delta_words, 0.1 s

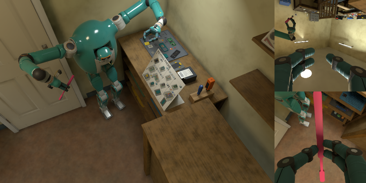R -515 1098 821, 29 92 27, 83 -11 -54, 7, tips 0 -12 145, 12 12 146, -12 12 146. L 46 994 1159, -50 1 -87, 87 1 -50, 22, tips 0 20 146, 12 -19 147, -12 -19 147. Base. Camera 2275, -2 82 58, 100 3 0

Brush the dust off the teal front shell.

R left 37 down 11 near 19 tipnear 1 cw 12 tipleft 6 close 7t500525486i500480490m500479490 L right 0t500500500i500500500m500500500 B500500500
